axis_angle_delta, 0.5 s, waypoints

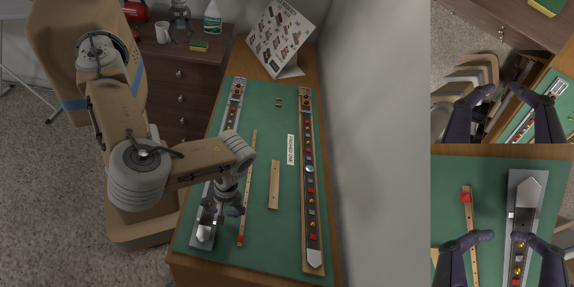R 251 -519 52, 0 1 -100, -87 50 0, 25, tips 0 -21 130, 0 21 131. L 308 235 213, 0 0 -100, 100 1 0, 25, tips 0 21 146, 0 -20 147. Base. Camera 102 -813 757, 23 61 -76, 95 -31 4

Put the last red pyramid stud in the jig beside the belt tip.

right position: 2.9 -7.6 -1.7; rotation: -0.97 -0.18 0.15 0.3; thumb: 0.0 0.0 0.0; index: 0.0 0.0 0.0
left position: 0.0 0.0 0.0; rotation: -0.95 0.31 -0.02 0.1; gripper: 2.5; thumb: 0.0 0.0 0.0; index: 0.0 0.0 0.0
base: 0.0 0.0 0.0
